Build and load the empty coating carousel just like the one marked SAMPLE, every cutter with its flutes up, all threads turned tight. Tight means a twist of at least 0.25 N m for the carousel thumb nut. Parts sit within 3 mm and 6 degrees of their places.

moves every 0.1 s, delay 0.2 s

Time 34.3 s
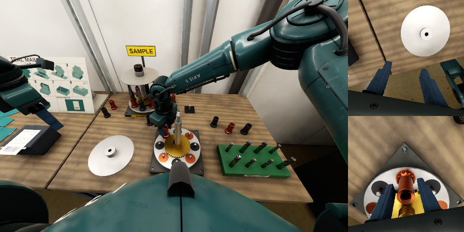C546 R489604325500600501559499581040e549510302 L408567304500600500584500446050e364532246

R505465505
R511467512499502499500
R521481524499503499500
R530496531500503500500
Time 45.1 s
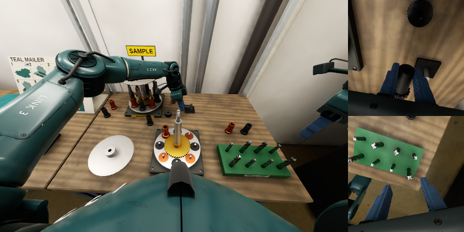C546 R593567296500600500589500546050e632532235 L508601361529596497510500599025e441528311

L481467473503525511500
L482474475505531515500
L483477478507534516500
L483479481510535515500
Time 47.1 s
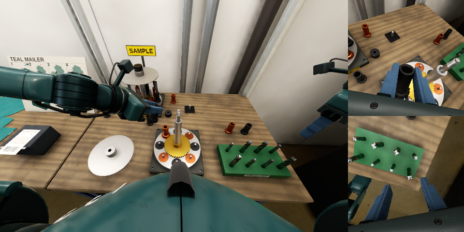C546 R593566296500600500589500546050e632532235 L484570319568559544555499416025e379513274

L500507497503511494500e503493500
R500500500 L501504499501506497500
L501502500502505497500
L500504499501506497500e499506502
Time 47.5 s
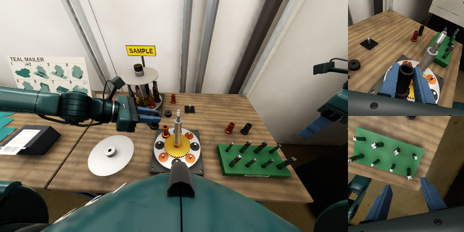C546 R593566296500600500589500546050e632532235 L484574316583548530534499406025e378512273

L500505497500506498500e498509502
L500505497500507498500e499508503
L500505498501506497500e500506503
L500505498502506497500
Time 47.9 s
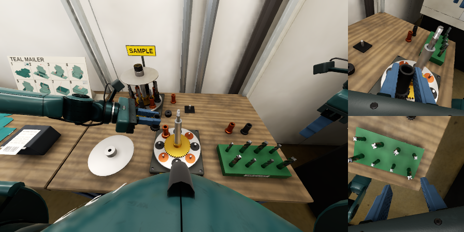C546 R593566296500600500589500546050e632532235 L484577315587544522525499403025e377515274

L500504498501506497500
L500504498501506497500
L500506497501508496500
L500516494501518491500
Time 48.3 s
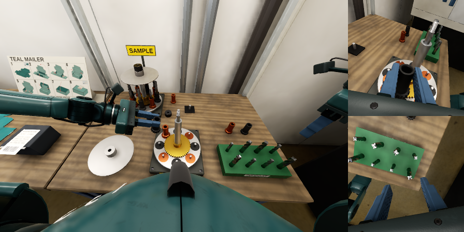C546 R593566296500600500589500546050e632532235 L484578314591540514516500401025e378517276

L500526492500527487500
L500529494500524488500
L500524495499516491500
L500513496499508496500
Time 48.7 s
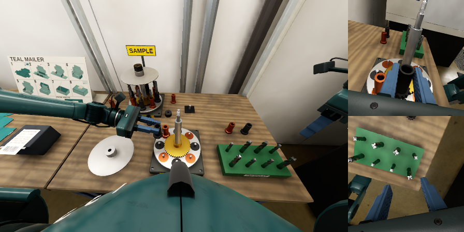C547 R593566296500600500589500546050e632532235 L484588312596524484483500401025e384527286

L500504499500502499500
L500500500
hold
hold
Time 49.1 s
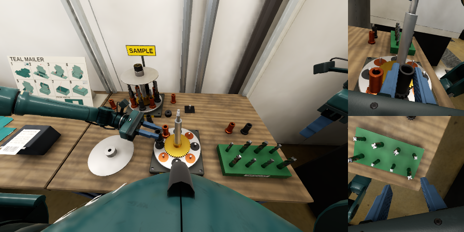C546 R593566296500600500589500546050e632532235 L484592311595521477476500403025e386530290

L500500499
L499502498
L499503497499500501500
L499503498
L500503499
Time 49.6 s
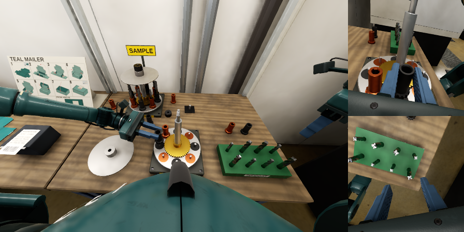C546 R593566296500600500589500546050e632532235 L484592310595521477477500403025e386530290

L500504499
L500504500
L500505500
L500505500
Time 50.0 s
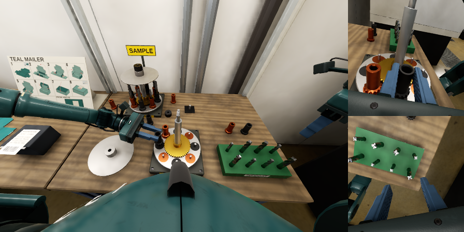C546 R593566296500600500589500546050e632532235 L484594310595521477476499403025e386531290

L500504500
L500504500
L500505500
L500505500
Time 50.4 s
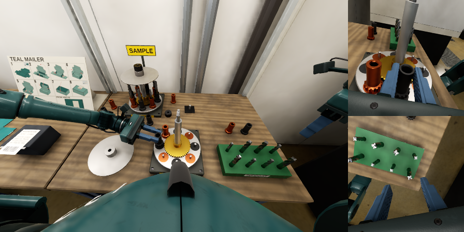C546 R593566296500600500589500546050e632532235 L484596310595521477476499403025e387533291

L500504500
L500504500
L500504500
hold
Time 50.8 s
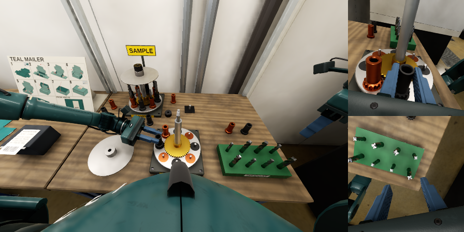C546 R593566296500600500589500546050e632532235 L484599310595521477476499403025e387534291

hold
L500501500500500500511
hold
hold
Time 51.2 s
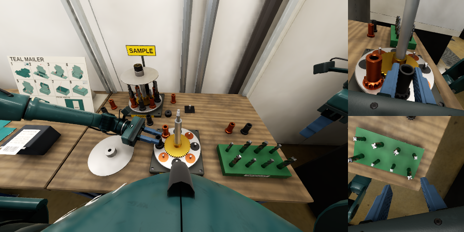C546 R593566296500600500589500546050e632532235 L484599310595521477476499403026e388535292

hold
L500498500
L500486500
L497474500500500501500
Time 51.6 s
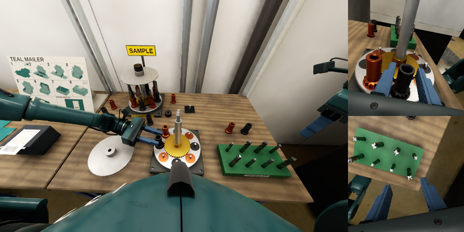C546 R593566296500600500589500546050e632532235 L484599310595521477476499403036e388535292

L486470499501496506500
L482477499502493507500
L489489500
L497498500500499501500
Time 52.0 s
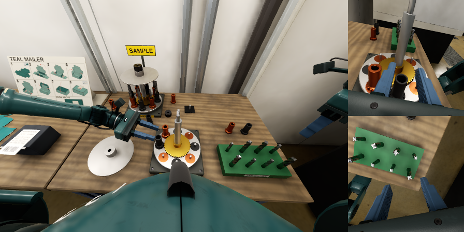C546 R593566296500600500589500546050e632532236 L479588310594528483482499402036e381524283

hold
hold
L496502510501495500504
L492503523502488501500
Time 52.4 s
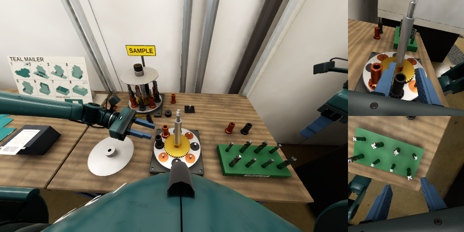C546 R593566296500600500589500546050e632532236 L478588310594529484483499401036e381524282

L485505533503481501500
L479506540503476502500
L474507542503475503500
L471508540502476504500
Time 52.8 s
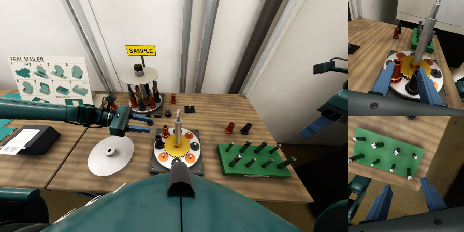C546 R593566296500600500589500546050e632532236 L472590323595531511510503401040e376527277

L466509538501476505500
L463509537501476506500
L461510534500477507500
L460510530498478508500
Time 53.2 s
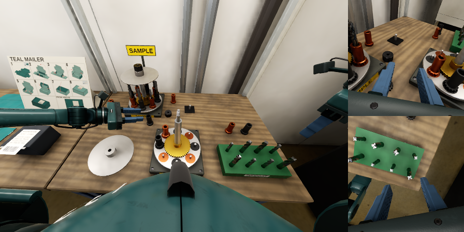C546 R593566296500600500589500546050e632532235 L458594341582537544545508411040e371532269

L459509527497479509500
L457510525496480510500
L455510524494480511500e498500496
L454510522492480512500e499501498
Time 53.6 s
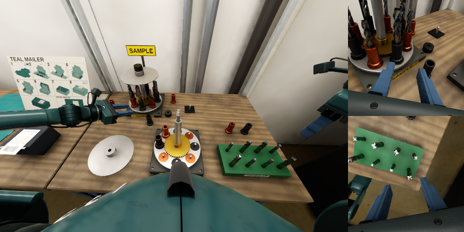C546 R593566296500600500589500546050e632532236 L440598353558549565569513429040e369534265

L455511517490482513500e501499502
L455509516488484514500e502498505
L461506514485486514500e506497513
L467506511481488513500e510496520
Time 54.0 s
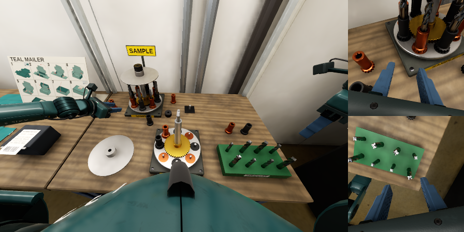C546 R593567296500600500589500546050e632532235 L419603362527567569583519448040e369534266

L474502509479491512500e513498525
L481500507477494510500
L487500504476495506500
L492499502477496504500
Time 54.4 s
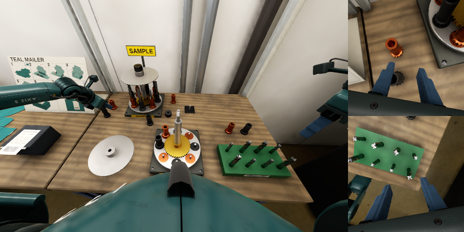C546 R593567296500600500589500546050e632532235 L407605367504589546587520454040e375532276

L493499498476496502500
L492500495476496500500
L494500494482496499500
L496501494488497499500
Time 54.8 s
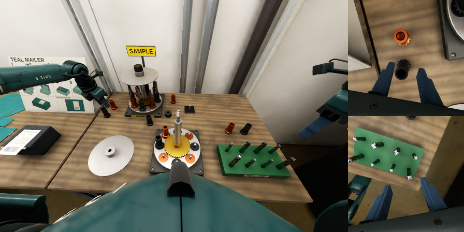C546 R593567296500600500589500546050e632532235 L403604366499599511589506455040e385530289

L496500496494498500500
L498500499
hold
L500500500500500500500
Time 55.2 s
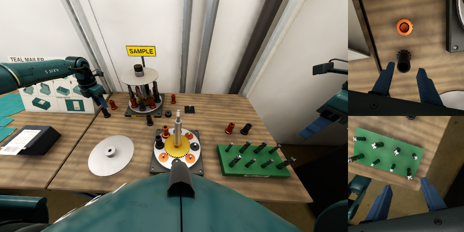C546 R593567296500600500589500546050e632532235 L402604365500600500590500457040e389531292

L500502500
L498510500
L497519500
L498520500
L499516500
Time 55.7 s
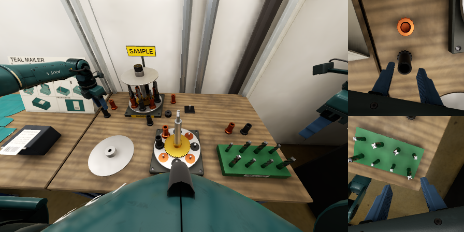C546 R593567296500600500589500546050e632532235 L401608365500600500590500457040e389533293

L500513501
L500511500
L500506500
L500502500
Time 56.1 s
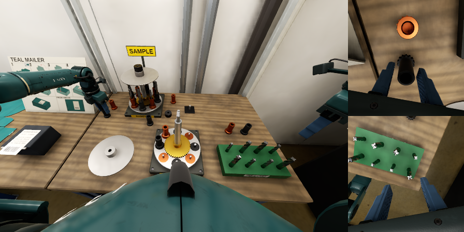C546 R593567296500600500589500546050e632532235 L401615365500600500590500457040e390536293

hold
hold
L500500500500500500460
hold
hold
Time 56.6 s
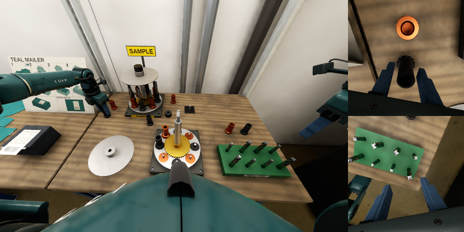C546 R593567296500600500589500546050e632532235 L401615365500600500590500457038e390537294

hold
hold
hold
L500493500
L501481500
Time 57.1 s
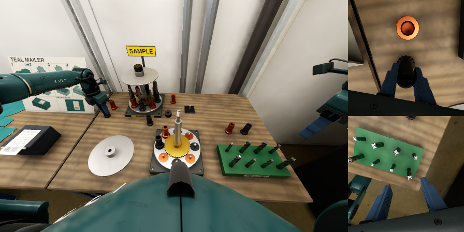C546 R593567296500600500589500546050e632532235 L401615365500600500590500457026e390537294

L506467499
L513457497
L523456495e501475498
L532462493e504477500
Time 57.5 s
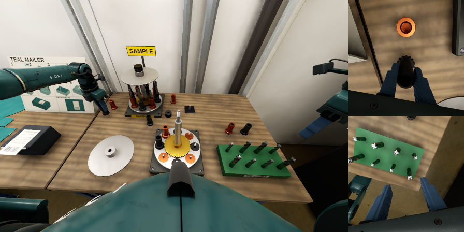C546 R593567296500600500589500546050e632532235 L404603364500600501590500457026e388531292

L539470492
L545478491
L549485490
L550491490
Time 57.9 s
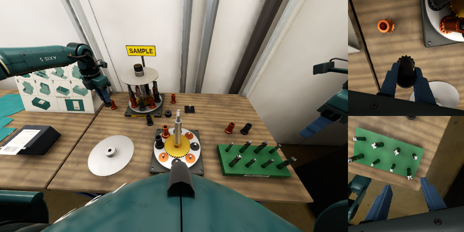C546 R593566296500600500589500546050e632532235 L418589361500600500591500458026e390522292

L550494490
L550495490
L550496490
L550496490e525491513
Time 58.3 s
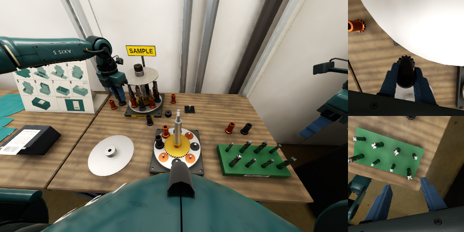C546 R593566296500600500589500546050e632532235 L440586356500600500591500458026e397519296

L550496489
L550496488500500500500
L549497486
L548497485
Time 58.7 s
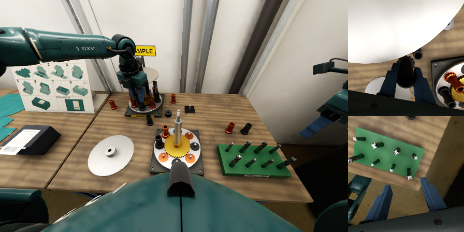C546 R593566296500600500589500546050e632532235 L463584352500600500591500458026e409516302

L548496482
L546496479
L543498475e527492504
L539502469e525493503
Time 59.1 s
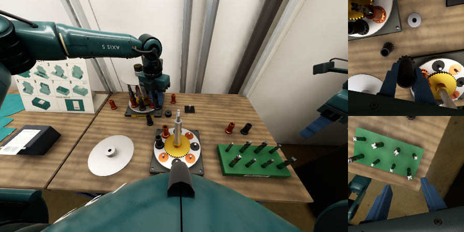C546 R593566296500600500589500546050e632532235 L485583344500600500591500458026e422514306

L531512470e520499503
L521527478e516508505
L511533488
L505527495
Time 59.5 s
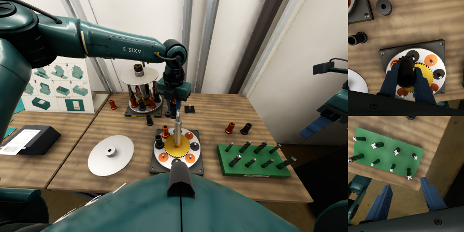C546 R593566296500600500589500546050e632532236 L500587332500600501591500458026e432514308

L501517498
L500507499
hold
hold
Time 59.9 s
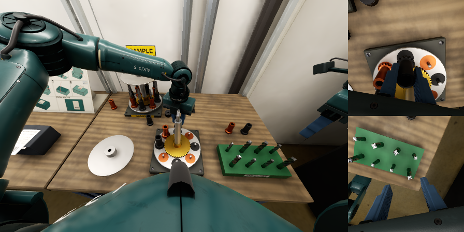C546 R593566296500600500589500546050e632532235 L502597329500600500591500458026e433518309

L500500500
L499503500
L499505500
L499505500
L500504500
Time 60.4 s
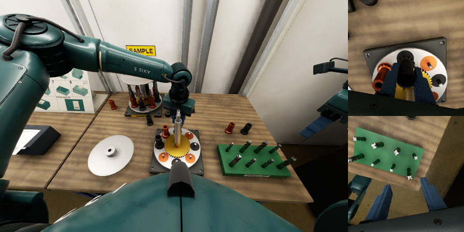C546 R593566296500600500589500546050e632532235 L502599329500600500591500457026e433518309

L501504499
L500504500
L500504500
L500504500
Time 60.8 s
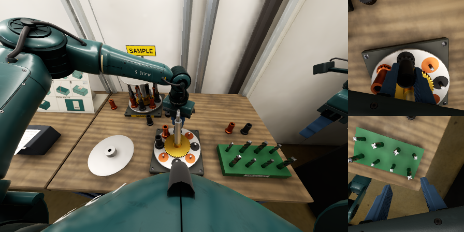C546 R593566296500600500589500546050e632532235 L502601329500600500591500458026e434519310

L500504500
L500504500
L500504500
L500504500
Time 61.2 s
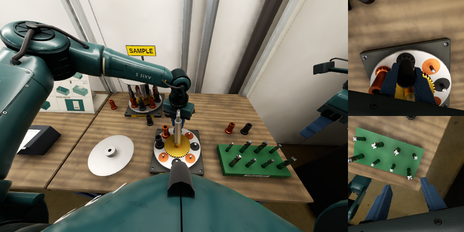C546 R593566296500600500589500546050e632532235 L502603329500600500590500457026e434520310

L500505500
L500504500
hold
hold
